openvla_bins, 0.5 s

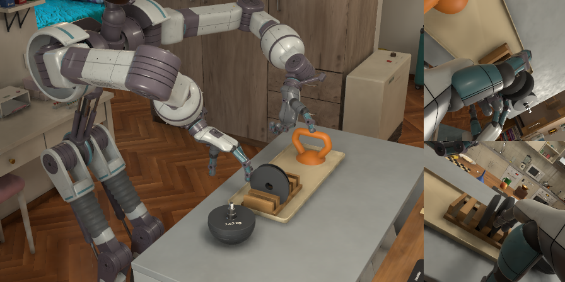R 60 104 1865, 20 92 35, 82 4 -58, 119, tips 21 -14 151, 34 128 154, 8 129 155. L 210 -55 1880, -53 40 -75, -3 -89 -45, 0, tips 123 -79 91, 30 -60 149, 7 -61 148. Base. Camera 1004, -3 -89 -45

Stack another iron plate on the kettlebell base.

145 112 107 128 128 128 255 128 128 128 128 131 127 130 130 127 128 128 128 128 128 128 0 128 128 128 128 128 128 128 128 128 128 128 128
